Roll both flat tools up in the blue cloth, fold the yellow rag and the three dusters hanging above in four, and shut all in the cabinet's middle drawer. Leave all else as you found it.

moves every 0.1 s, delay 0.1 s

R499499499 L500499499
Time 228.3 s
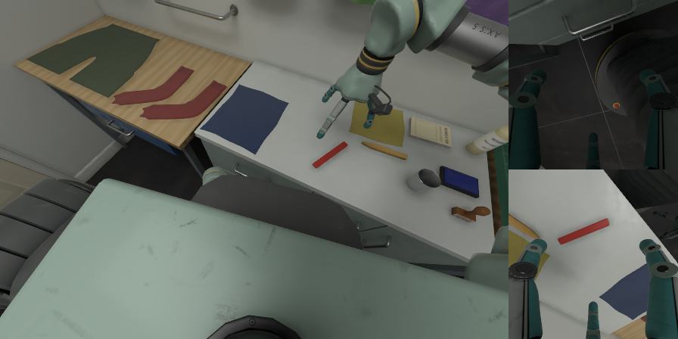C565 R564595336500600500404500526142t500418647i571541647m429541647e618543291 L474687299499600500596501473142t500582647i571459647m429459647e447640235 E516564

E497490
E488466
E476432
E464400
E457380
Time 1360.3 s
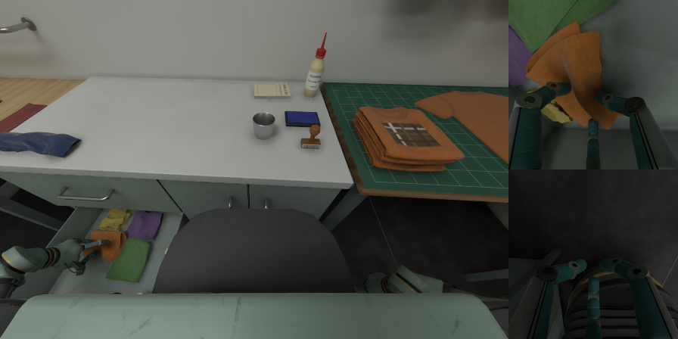C551 R606695261500600500451500413024t500480647i518510646m483510647e641582233 L339685293502592539495539408053t500514646i539477647m461478646e377605218 E500552

L500499494
L500499491502500500500
L499499489
L499499489502500500500
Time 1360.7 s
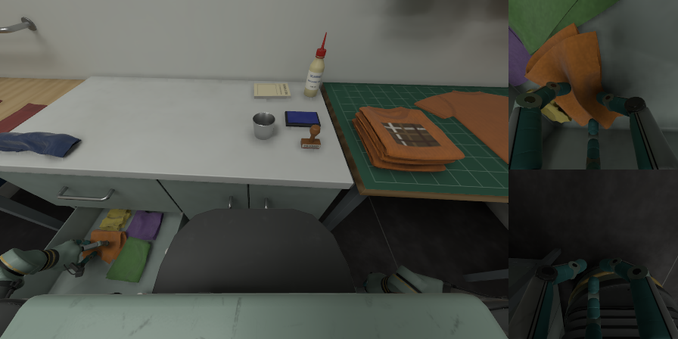C551 R606695261500600500451500413024t500480647i518510646m483510647e641582233 L339685291502592540495540408053t500514646i539477647m461478646e377605216 E500552

L499499489502500500500
L500499490502500500500
L500499492
L500499494
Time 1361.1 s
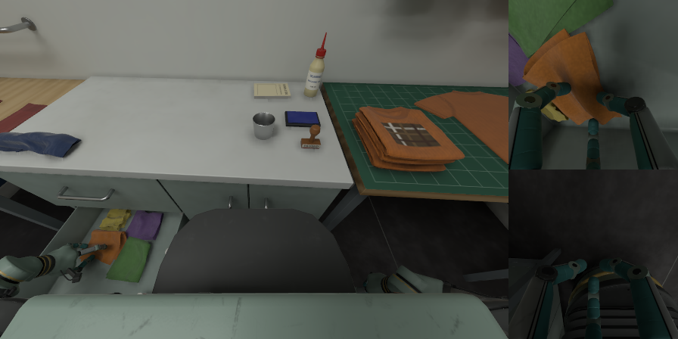C551 R606695261500600500451500413024t500480647i518510646m483510647e641582233 L339685288502591542495542409053t500514646i539477647m461478646e378605213 E500552

L500499497
hold
hold
L500496500499500500500t500497500i497502500m504502500
L500493500497500500500i490506500m510506500
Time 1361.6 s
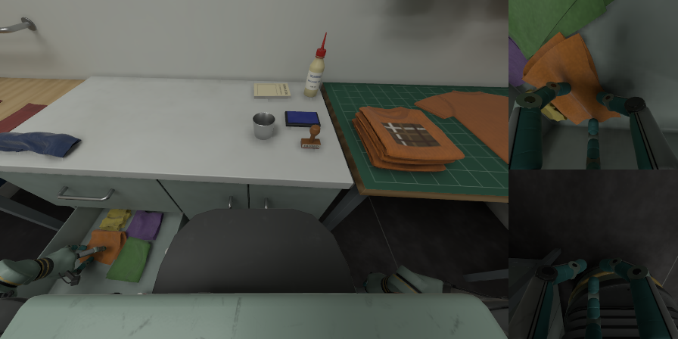C551 R606695261500600500451500413024t500480647i518510646m483510647e641582233 L339685287502591542495542409053t500514646i539477647m461478646e378605212 E500552

L500488501495500500500i490506500m510506500
L500484501493500501500i490506500m510506500
L499483502491500501500i489506500m510506500
L499484502490500501500i489506500m510506500
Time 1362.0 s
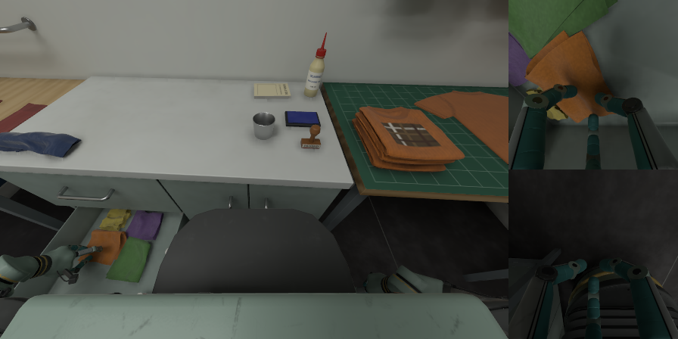C551 R606695261500600500451500413024t500480647i518510646m483510647e642582233 L339681287502593537495537407034t500511646i528484647m473484647e375601213 E500552

L498485503490500500500i489507500m511506500
L498487502490500500500i489507500m511506500
L498488502490500500500
L498489503490500501500t500495498i495503497m505503497
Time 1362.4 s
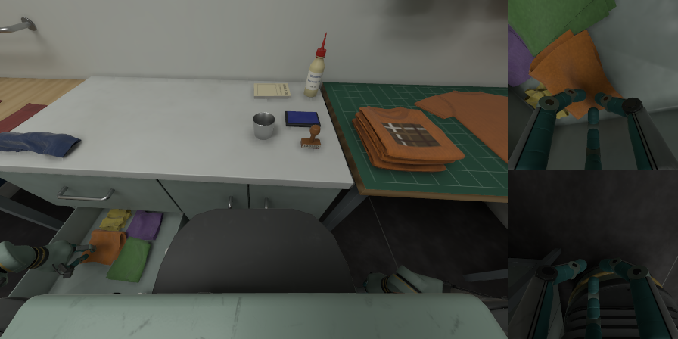C551 R606695261500600500451500413024t500480647i518510646m483510647e641582233 L338678288501596527495527404017t500511646i517490647m484491647e372597215 E500552

L497489503490500501500t500500501i496502499m503502499
L497490503490500501500t500498499i495503498m505503498
L497491502490500500500t500494497i489506495m511506495
L496492502490500500500t500501500i501500500m499499500
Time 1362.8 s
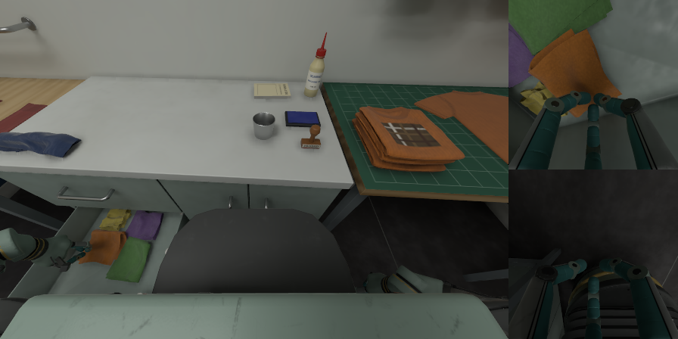C551 R606695261500600500451500413024t500480647i518510646m483510647e642582233 L337674289500599515495515401004t500509645i509495645m491495645e367591222 E500552

L496494502491500500500t500497499i497502498m503501499
L496495502491500501500t500503502i502499503m498499503
L497496501493500501500t500499500i498501500m501501500
L497496501495500501500t500503501i502499502m498499502
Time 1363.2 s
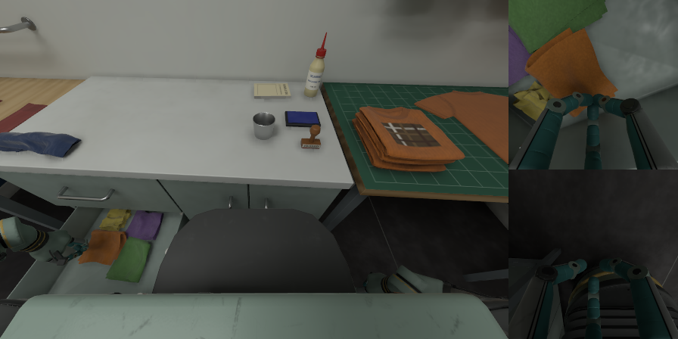C551 R606695261500600500451500413024t500480647i518510646m483510647e642582233 L336673289500600506495506400002t500508646i508496645m492495645e365588227 E500552

L498498500497500500500
hold
L500499500
hold
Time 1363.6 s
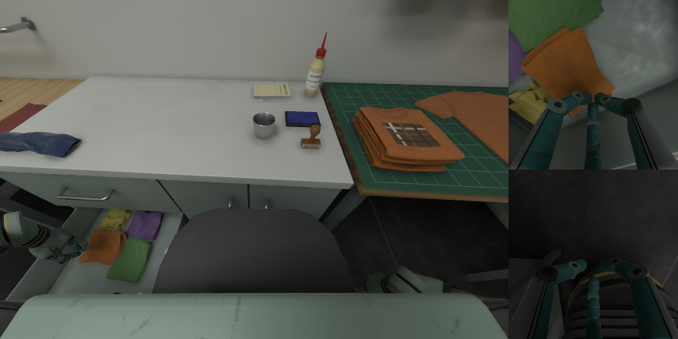C551 R606695261500600500451500413024t500480647i518510646m483510647e642582233 L335673289500600501495501400006t500511647i509495647m491494647e364587230 E500552

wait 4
L501498500
hold
hold
hold
Lt500506499i499500500m501501500
hold
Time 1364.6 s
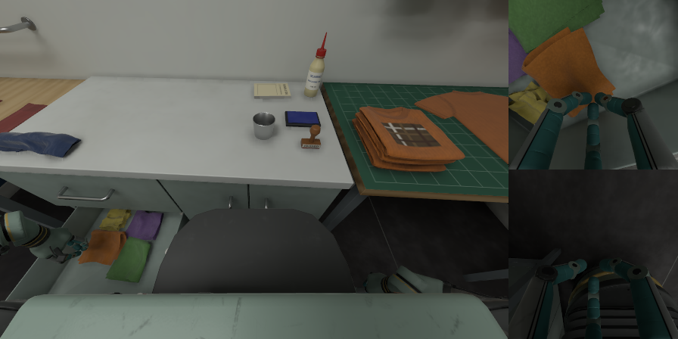C551 R606695261500600500451500413024t500480647i518510646m483510647e642582233 L336672289500600501495501400006t500511647i509495647m490494647e364587231 E500552

Lt500506499
Lt500509501
Lt500510501
Lt500511501
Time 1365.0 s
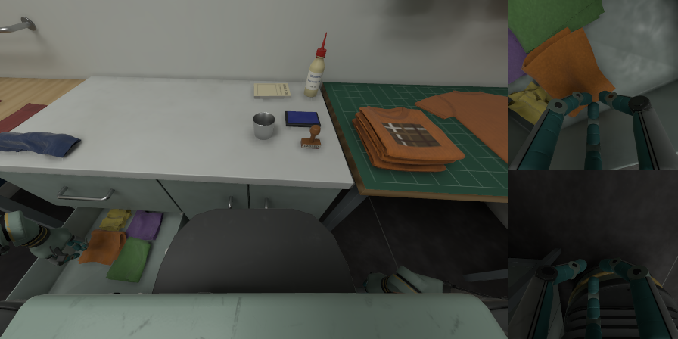C551 R606695261500600500451500413024t500480647i518510646m483510647e642582233 L336672289500600501495501400012t500522646i509495647m491495647e364587231 E500552

Lt500511501
Lt500512501
Lt500512501
Lt500511500
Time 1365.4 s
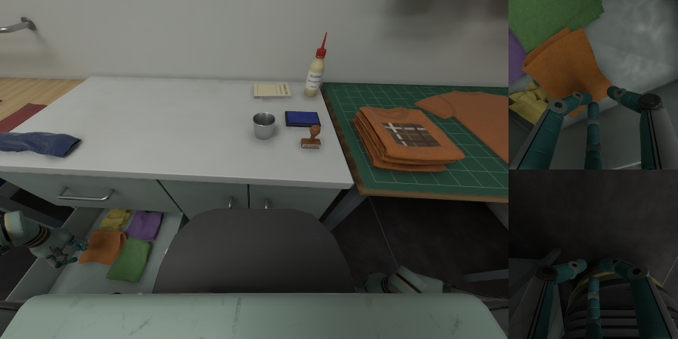C551 R606695261500600500451500413024t500480647i518510646m483510647e642582233 L336672289500600501495501400020t500534647i509495647m491495647e364587231 E500552

Lt500511499
Lt500509499
hold
hold
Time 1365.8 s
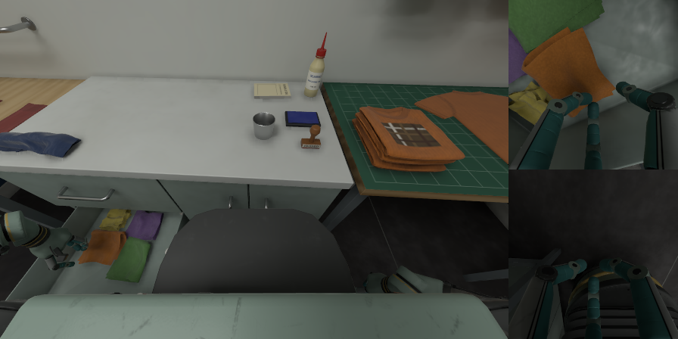C551 R606695261500600500451500413024t500480647i518510646m483510647e642582233 L336672289500600501495501400030t500549647i509495647m491495647e364587231 E500552

L500503500
L500507501501500500500
L501513501
L501515501
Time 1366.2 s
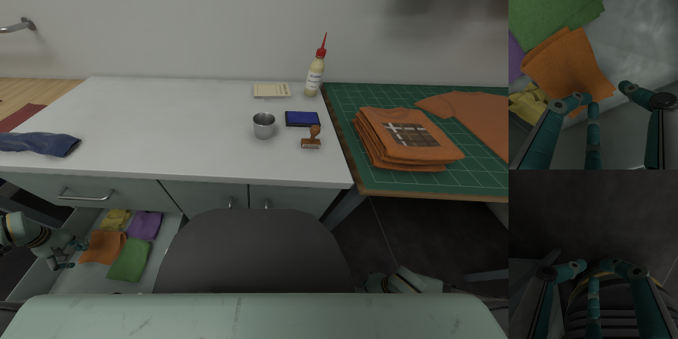C551 R606695261500600500451500413024t500480647i518510646m483510647e642582233 L335674290500600501495501400031t500550647i509495647m491495647e364588231 E500552

L501518500501500500500
L501517502
L501518501502500500500
L501517501
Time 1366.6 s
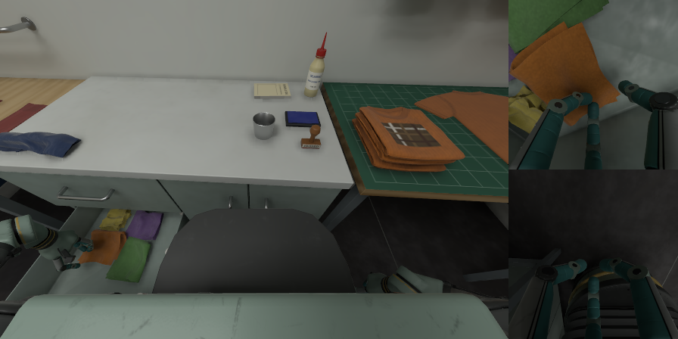C551 R606695261500600500451500413024t500480647i518510646m483510647e642582233 L336680290500600502495502400031t500550647i509495647m491495647e366592232 E500552

L501515501
L501512501
L501508500
hold
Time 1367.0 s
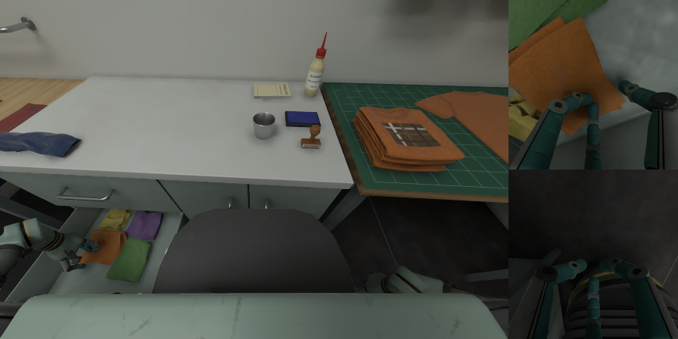C551 R606695261500600500451500413024t500480647i518510646m483510647e642582233 L336685291500600503495503400031t500550647i509495647m491495647e369596234 E500552

hold
hold
hold
Lt500489500
Lt500494502
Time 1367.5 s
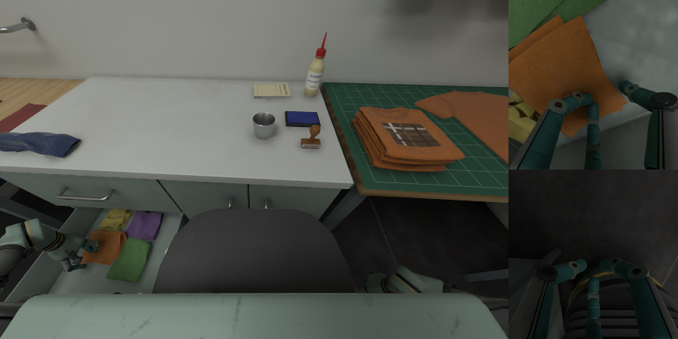C551 R606695261500600500451500413024t500480647i518510646m483510647e641582233 L336686291500600503495503400029t500548647i509495647m492495647e369597235 E500552

Lt500495502
Lt500495502
Lt500495502
Lt500494501
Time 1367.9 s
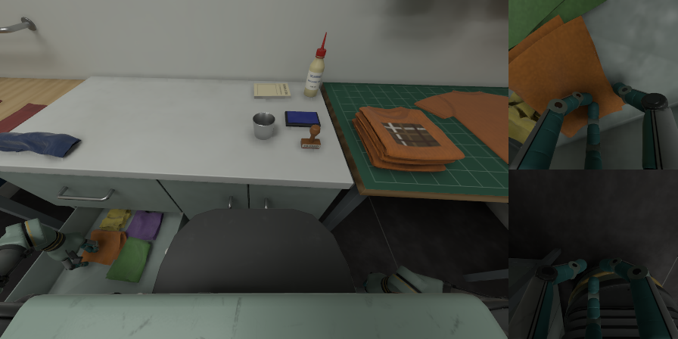C551 R606695261500600500451500413024t500480647i518510646m483510647e641582233 L336686291500600503495503400024t500540650i509495647m492495647e369597235 E500552

Lt500493501
hold
Lt500494501
Lt500494501
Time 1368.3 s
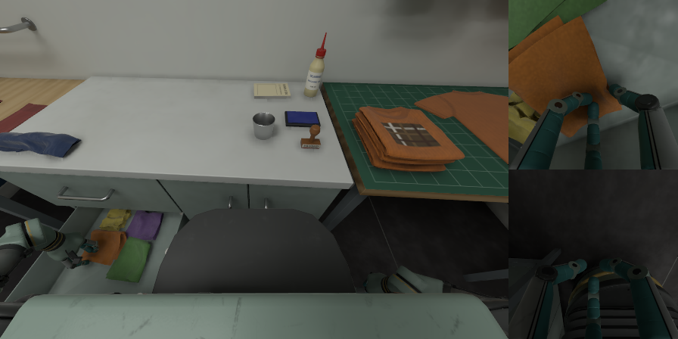C551 R606695261500600500451500413024t500480647i518510646m483510647e641582233 L336685291500600503495503400020t500535651i509495647m492495647e369596235 E500552

Lt500493500
Lt500493500
hold
hold
